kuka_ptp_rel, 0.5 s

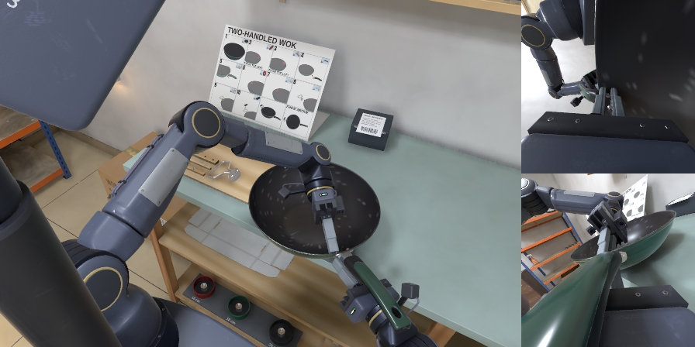R joints 70 66 42 124 67 35 20, 418 -121 67, 52 85 -2, 80 -50 -32, 7. L joints -3 74 22 61 18 87 -41, 438 -92 82, -71 -60 -38, 40 10 -91, 8. Torso joints 526. Base. Camera -63 -209 746, 63 39 -67, 52 -85 0

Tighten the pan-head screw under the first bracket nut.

R: GRIP(4.5)
L: PTP_REL {A1 -0.39, A2 0.27, A3 -1.25, A4 -0.54, A5 1.73, A6 1.02, A7 5.77}
L: GRIP(23.3)
